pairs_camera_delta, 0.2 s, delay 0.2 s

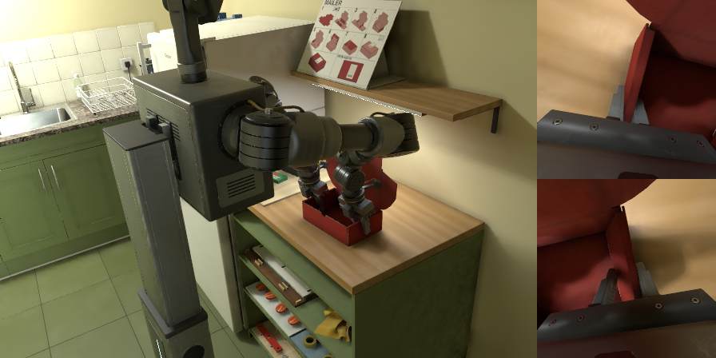R 303 157 1478, 29 78 55, 57 32 -76, 34. L 186 102 1648, 30 79 54, 56 31 -77, 9. Base. Camera 843, -8 -90 -43

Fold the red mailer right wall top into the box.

R: position x=+8 y=+5 z=-8 rotation rx=-0.2 ry=+0.0 rz=+0.0 grip=-34 | L: position x=+1 y=+4 z=+1 rotation rx=-0.1 ry=-0.3 rz=+0.1 grip=-4 | base forward=+0 left=+0 turn_left=+0.0
